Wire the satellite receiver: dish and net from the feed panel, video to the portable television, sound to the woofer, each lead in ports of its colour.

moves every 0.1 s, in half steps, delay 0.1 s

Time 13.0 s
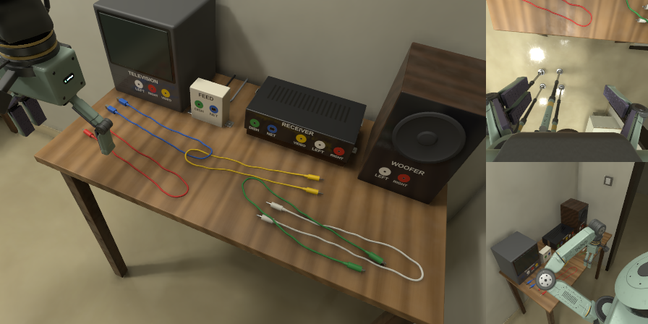C548 R439595343500600500594500466120e375572395

B498515500
B498512500
B499509500
B500505500
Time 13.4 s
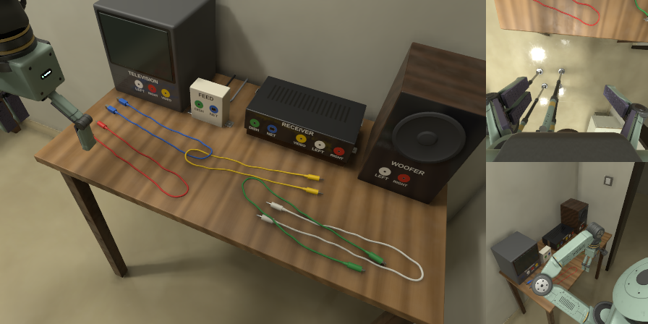C548 R432595345500600500594500466120e369572397

hold
hold
hold
hold
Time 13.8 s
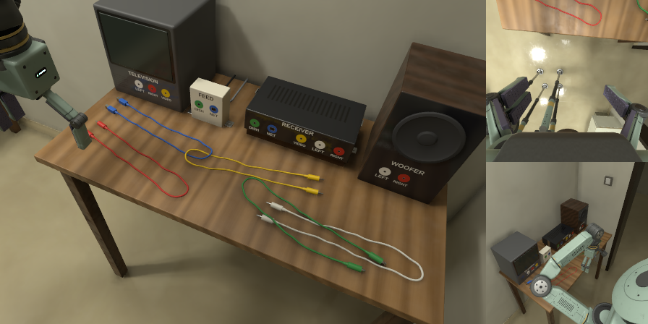C548 R431595345500600500594500466120e367572397

R498506513500496500460
R498514530502488499460
R498526558502478499460
R497536579504470499460
